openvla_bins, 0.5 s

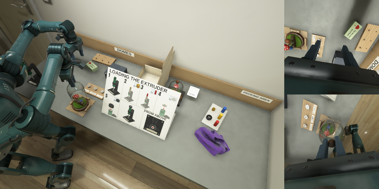R -356 -60 892, -2 59 81, 14 80 -58, 20. L -404 -235 1095, 0 61 80, 45 -71 54, 60. Base. Camera 939, 0 -60 -80

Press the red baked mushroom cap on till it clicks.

99 113 145 128 128 128 0 126 94 153 128 128 128 139 128 128 128
